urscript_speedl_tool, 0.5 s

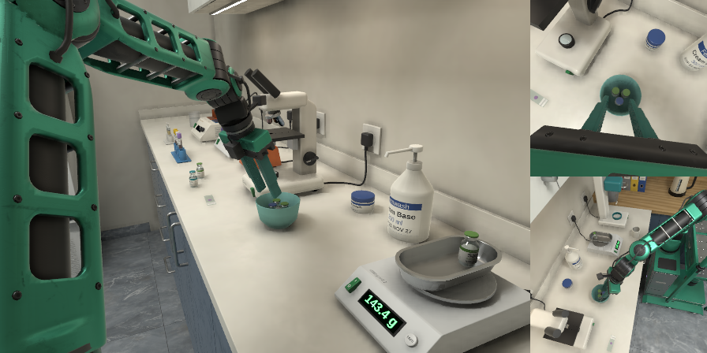R -6 310 812, 31 91 26, 65 0 -76, 46. Camera 412, -1 32 95, 100 4 0

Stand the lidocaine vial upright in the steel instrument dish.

speedl(in_tool([-0.005, 0.006, 0.021, 0.00, 0.00, 0.00]), a=5)
rq_move(185)
